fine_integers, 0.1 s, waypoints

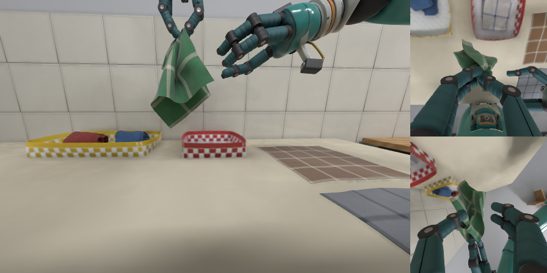R 459 -63 1013, 9 90 -42, -95 21 24, 42, tips 0 -30 146, 12 30 147, -12 29 147. L 524 28 1090, 0 0 -100, -8 -100 -1, 0, tips 0 6 146, 12 -1 147, -12 -5 148. Base. Head -3 12. Camera 185 -5 935, 98 -5 -21, -5 -100 0
45885,-6331,101276,-12410,17999,10623,4235,0,-3011,14577,1152,2969,14715,-1151,2900,14658,52380,2821,108965,-31337,1321,-53,0,0,587,14632,1151,-84,14695,-1152,-474,14838,0,0,0,-505,2103

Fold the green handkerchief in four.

45908,-6420,101155,-12484,18001,10490,4204,0,-3028,14576,1151,2972,14707,-1151,2911,14658,52388,2800,108941,-31337,1327,-49,0,0,-962,13875,1151,982,14166,-1152,1027,14137,-12,-40,2,-493,2136
